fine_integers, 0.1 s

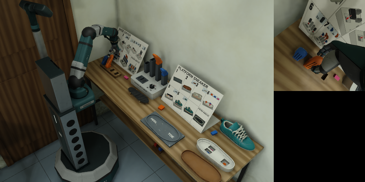R 517 256 106, -60 -2 -80, 80 3 -60, 46, tips 15 16 125, 21 78 126, 4 77 125. Base. Camera -479 -1397 1370, 46 60 -66, 78 -62 -2
51653,25572,10630,-18231,-18825,6327,4610,1530,1635,12451,2093,7771,12563,390,7719,12532,0,0,0

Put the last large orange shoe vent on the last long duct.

50533,25453,9117,-18191,-18880,6345,4606,1456,1591,12452,2091,7767,12565,395,7794,12527,6,0,-1
